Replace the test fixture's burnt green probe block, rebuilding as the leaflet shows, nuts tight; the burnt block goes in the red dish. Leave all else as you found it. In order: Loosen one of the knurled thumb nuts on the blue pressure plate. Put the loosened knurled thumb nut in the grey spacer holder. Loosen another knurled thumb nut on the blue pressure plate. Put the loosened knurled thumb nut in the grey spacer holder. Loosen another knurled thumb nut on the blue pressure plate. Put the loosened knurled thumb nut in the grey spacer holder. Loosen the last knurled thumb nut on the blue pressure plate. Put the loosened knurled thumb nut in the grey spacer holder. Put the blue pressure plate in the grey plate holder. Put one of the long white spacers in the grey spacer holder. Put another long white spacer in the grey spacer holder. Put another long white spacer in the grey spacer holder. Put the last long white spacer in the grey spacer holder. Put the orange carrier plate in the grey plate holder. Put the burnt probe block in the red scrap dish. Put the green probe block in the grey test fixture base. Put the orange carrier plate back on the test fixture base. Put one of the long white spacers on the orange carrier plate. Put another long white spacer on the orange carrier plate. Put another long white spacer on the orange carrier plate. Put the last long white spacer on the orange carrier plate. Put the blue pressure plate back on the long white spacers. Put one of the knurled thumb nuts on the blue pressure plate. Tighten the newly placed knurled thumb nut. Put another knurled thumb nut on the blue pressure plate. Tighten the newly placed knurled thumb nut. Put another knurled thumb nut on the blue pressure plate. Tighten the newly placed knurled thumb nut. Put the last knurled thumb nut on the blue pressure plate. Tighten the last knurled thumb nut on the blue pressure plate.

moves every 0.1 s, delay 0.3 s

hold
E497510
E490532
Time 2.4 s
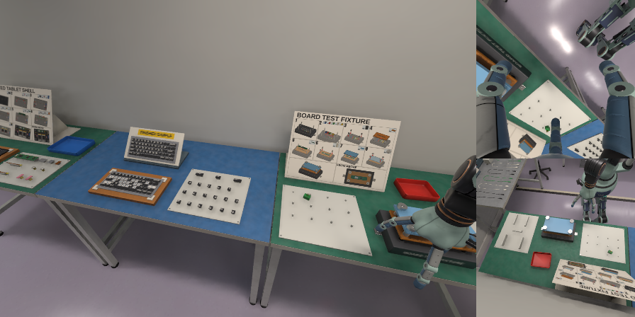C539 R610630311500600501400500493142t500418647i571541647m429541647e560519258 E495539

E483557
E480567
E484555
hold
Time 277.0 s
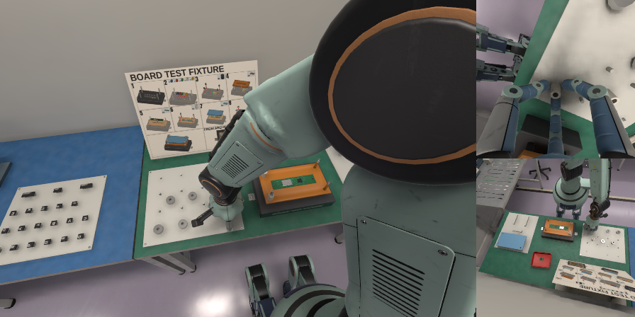C556 R490656300500600500484500599016t500484646i514508647m486508647e525518274 E490556

Rt500512494i485492492m515491491
hold
R500497500
R500493500
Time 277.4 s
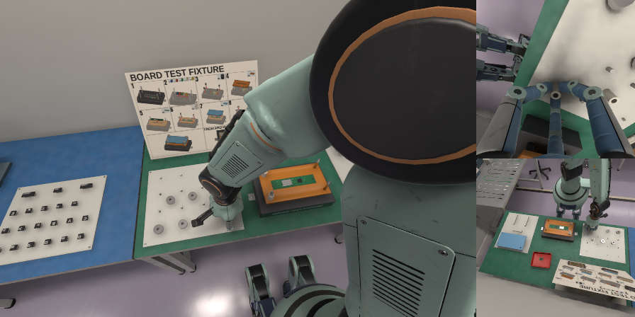C556 R490656300500600500484500599010t500487645i512506645m489506646e525518273 E490556

R500483501
R501470501
R504458501
R510446502
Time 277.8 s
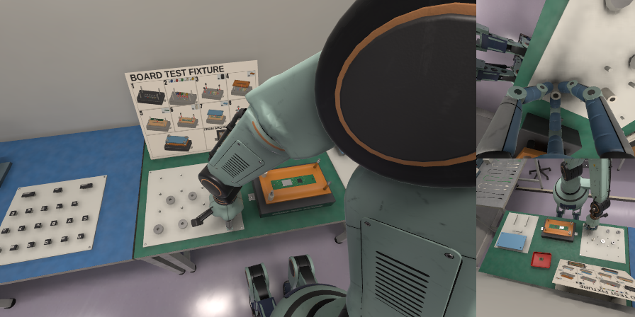C556 R490655300500600500484500599010t500487645i511506645m488506646e526518272 E490556

R522447505
R537457508
R550472512499500499500
R557489513
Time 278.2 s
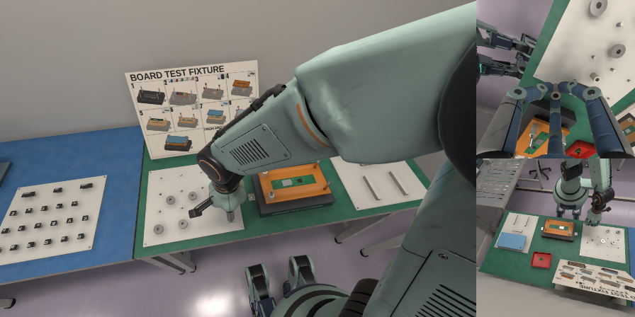C556 R493634301499600501484499599010t500487645i511506645m488506646e541509257 E490556

R562498514
R563501514
R563501514
R563501515
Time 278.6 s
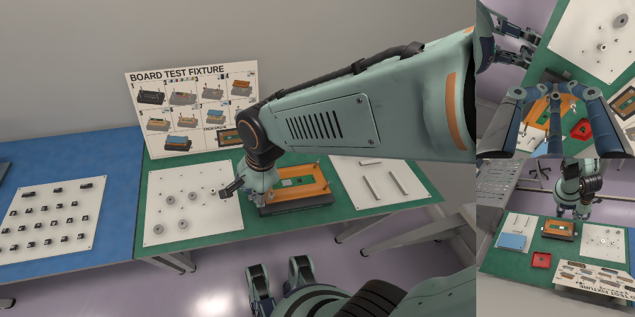C556 R515624305499600500484500599010t500487645i511506645m488506646e549506246 E490556

R564501515
R563501514500500499500
R555506512
R542513509
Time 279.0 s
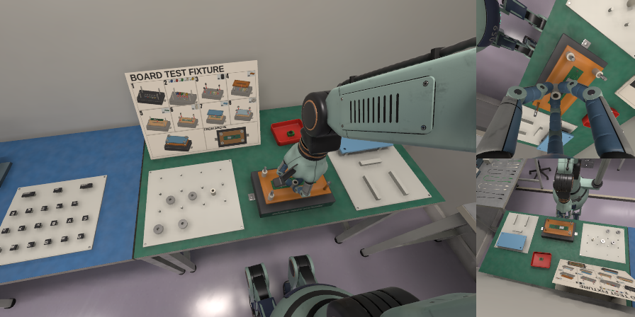C556 R542624312499600500484500599010t500487645i511506645m488506646e547506245 E490556

R524513506
R510507502
R503503500
Rm515493491
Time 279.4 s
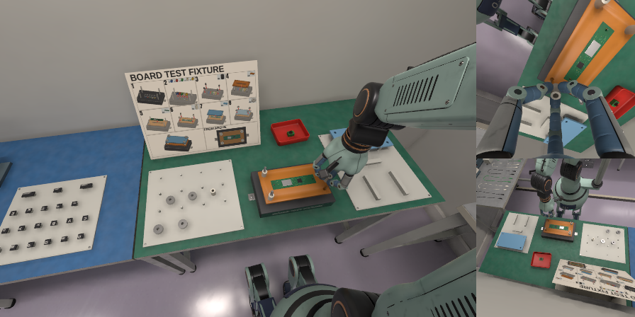C556 R563627316499600500484500599010t500487645i511506645m488506646e547508253 E490556

hold
hold
R500501499
R500502499
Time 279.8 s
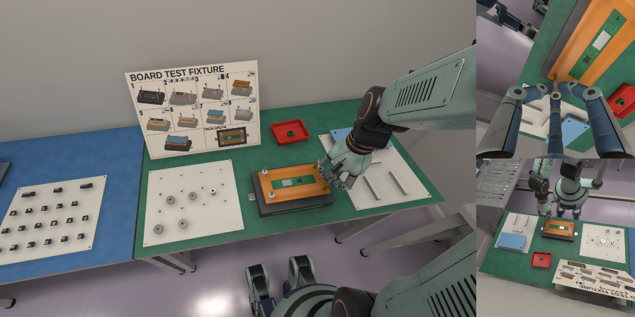C556 R564628316500600500484500599010t500487645i511506645m488506646e547508254 E490556

R500504500
R500505500
R500504500
R500503500
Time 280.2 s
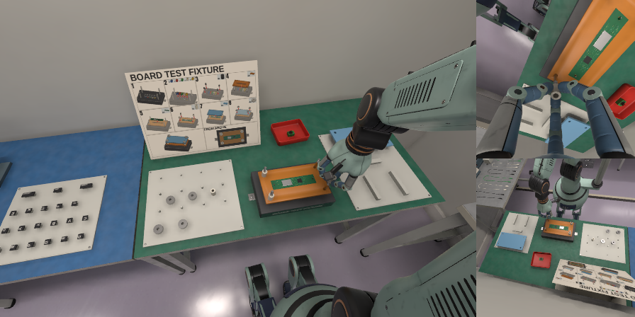C556 R564629316500600500484500599010t500487645i511506645m489506645e547508254 E490556

hold
hold
hold
R500505500
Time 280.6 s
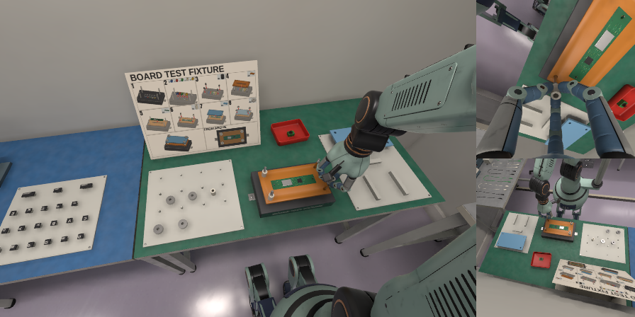C556 R564631316500600500484500599010t500487645i511506645m489506645e548508255 E490556

R500511500
R500513500
R500512499
R500511499
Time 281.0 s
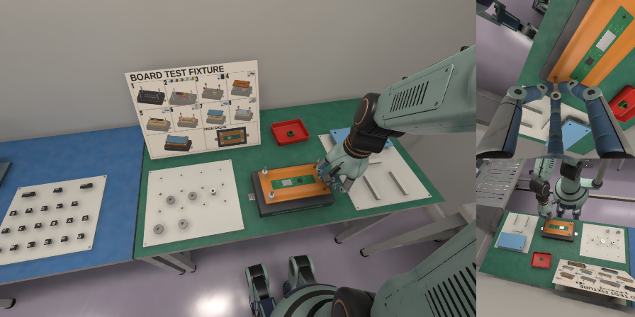C556 R564633316500600500484500599010t500487645i511506645m489506645e548509257 E490556

R500510500
R500509500
R500509500
R500508500
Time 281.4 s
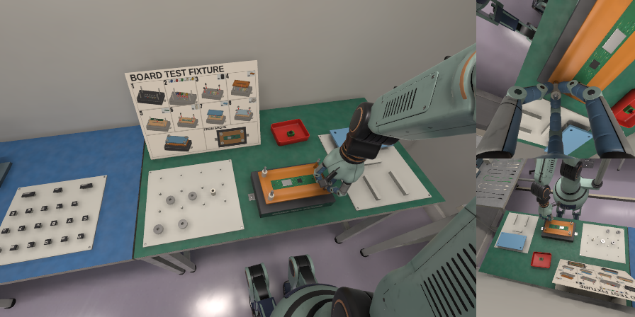C556 R564638316500600500484500599010t500487645i511506645m489506645e549510261 E490556

R500506500
R500503500
hold
hold
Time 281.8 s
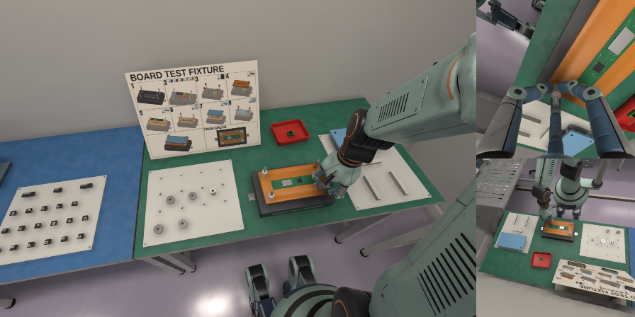C556 R564641316500600500484500599010t500487645i512506645m489506645e549510263 E490556

R500500500500499500500t500508496i489495494m511494494
R500500500500498500500t500503499i496498498m504498498
R500499500500498500500t500499500i501500500m499501500
R500497500500498500500t500497500i503501500m497502500
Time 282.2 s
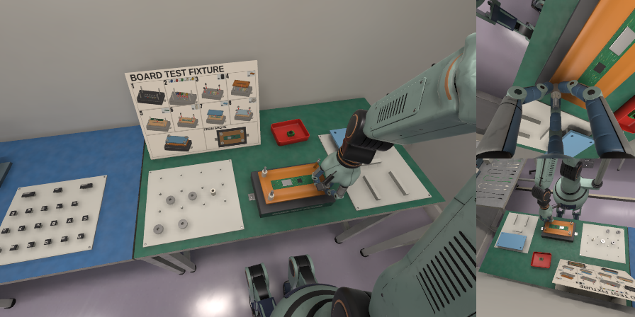C556 R565641316500600500484500599010t500487645i512506645m489506645e549511264 E490556

R500493500t500495500i504502500m496502500
R500488500t500490500i509505500m491505500
R500484500t500491501i507505501m493504501
R500482500
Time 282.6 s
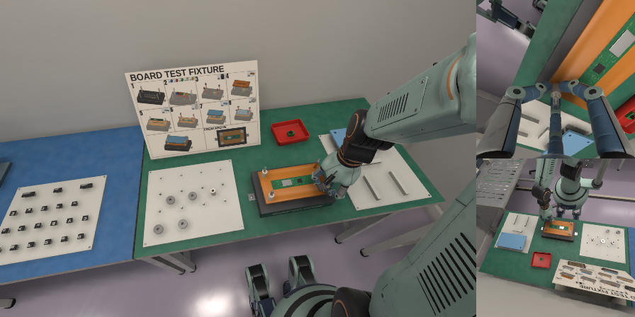C556 R564640316500600500480500598016t500484645i514507646m486508646e549510263 E490556

R500480500
R497479500
R481480501
R463484502i501500500
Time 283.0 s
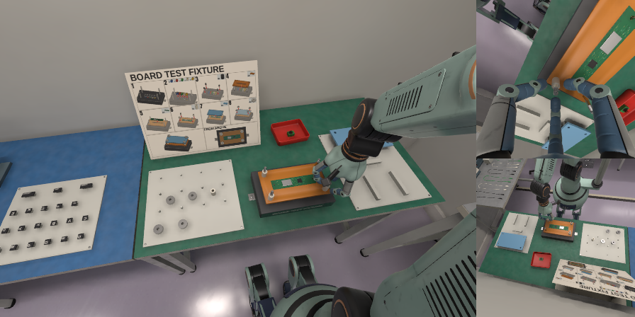C556 R564633316500600500481500598032t500475646i521512646m479512646e548509258 E490556

R448492503
R439498503500501500500
R436500502
R435500502
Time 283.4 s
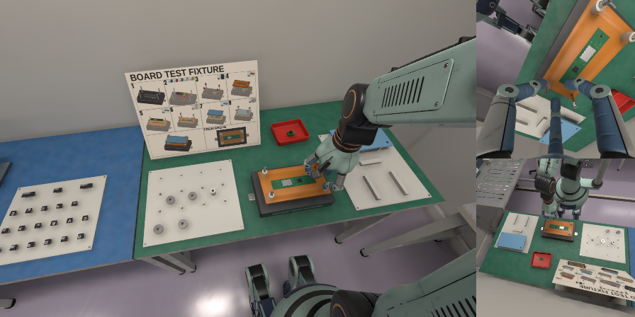C556 R550625317501600500481500598033t500475646i521512646m479512646e547507250 E490556

R433501503
R433501503500501501500
R434501502
R435503502
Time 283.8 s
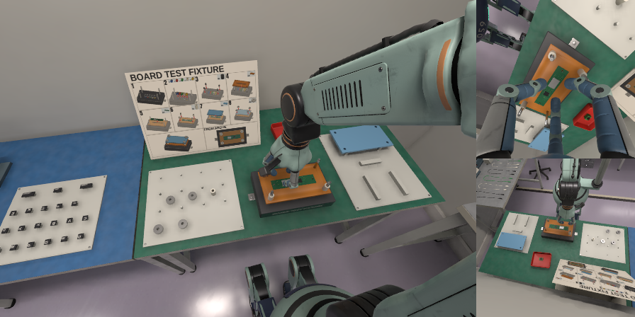C556 R522625318501600500481500598033t500475646i522512646m479512646e545508255 E490556

R436510502
R439520503500501502500
R450536502
R464548501
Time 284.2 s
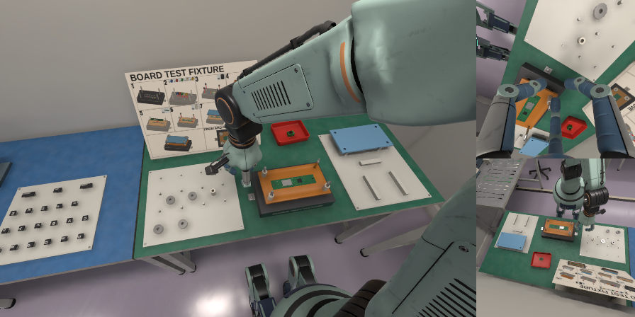C556 R497626319502600500482500598033t500475646i522512647m479512646e540511262 E490556

R479547500
R491538500500501501500
R498522500
hold
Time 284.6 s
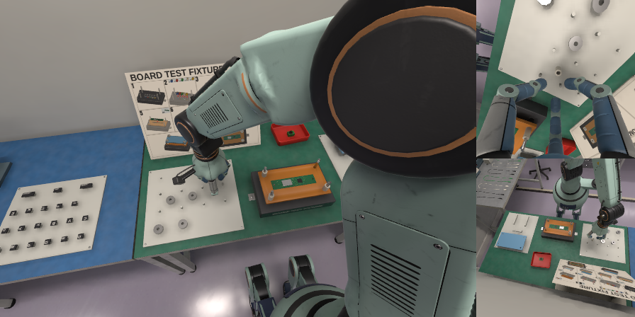C556 R478644320501600500483500599033t500475646i522512646m479512646e523521277 E490556

hold
hold
R500508500
R500516500
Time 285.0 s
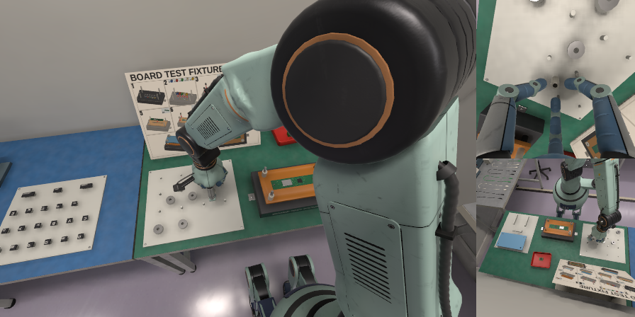C556 R477650320500600500484500599033t500475646i522512646m479512646e520523280 E490556

R500516500
R500511500
R501506499
hold
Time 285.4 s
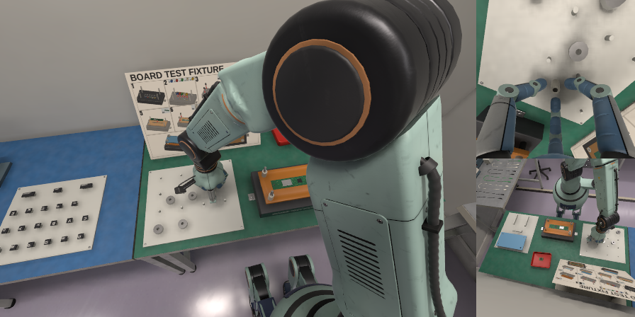C556 R477655320500600500484500599033t500475646i522512646m479512646e518526282 E490556

R500500500
hold
Rt500506500i495497500m505497500
Rt500512500i490494500m510494500
Rt500512500i490494500m510494500
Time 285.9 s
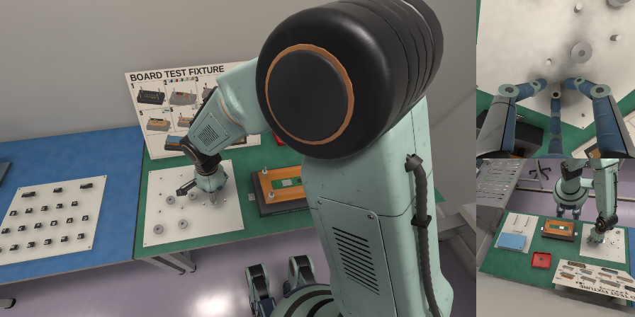C556 R477656320500600500484500599033t500475646i522512646m479512646e518526283 E490556

Rt500502499i497499499m503499499
Rt500506497i492496496m508495496
Rt500510495i487493492m513492492
Rt500513495i484491491m516491491
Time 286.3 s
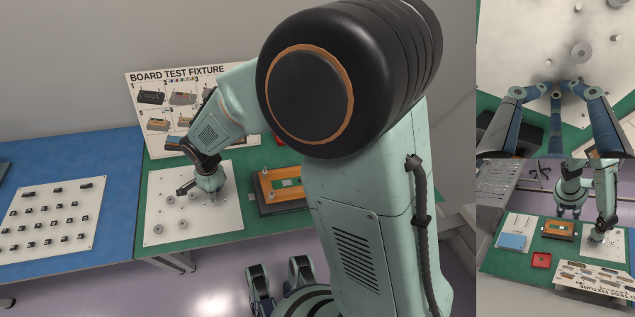C556 R477656320500600500484500599013t500486647i514507647m487507647e518526283 E490556

R500496500t500511495
R500489500
R501478500
R503467501
